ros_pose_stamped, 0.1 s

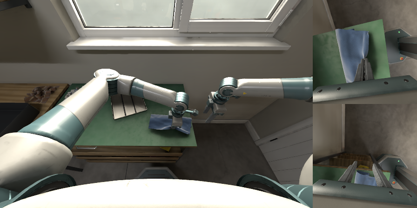R 483 -329 102, 0 0 -100, -100 6 0, 60. L 432 -112 60, 0 0 -100, -100 8 0, 2. Base. Head 0 52. Camera 131 -3 690, 61 0 -79, 0 -100 0
right_pose: {position: {x: 0.4828, y: -0.3293, z: 0.1015}, orientation: {x: -0.685, y: 0.728, z: 0.000, w: 0.000}}
right_gripper: {position: 0.0604}
left_pose: {position: {x: 0.4325, y: -0.1123, z: 0.0598}, orientation: {x: -0.679, y: 0.734, z: 0.000, w: 0.003}}
left_gripper: {position: 0.0020}
base: {forward: 0.0000, left: 0.0000, turn_left: 0.000}
head: {pan: 0.001, tilt: 0.908}

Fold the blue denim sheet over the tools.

right_pose: {position: {x: 0.4829, y: -0.3293, z: 0.1014}, orientation: {x: -0.685, y: 0.728, z: 0.000, w: 0.000}}
left_pose: {position: {x: 0.4351, y: -0.1123, z: 0.0686}, orientation: {x: -0.679, y: 0.734, z: 0.000, w: 0.003}}
left_gripper: {position: 0.0000}
base: {forward: 0.0001, left: 0.0001, turn_left: 0.000}
head: {pan: 0.004, tilt: 0.907}
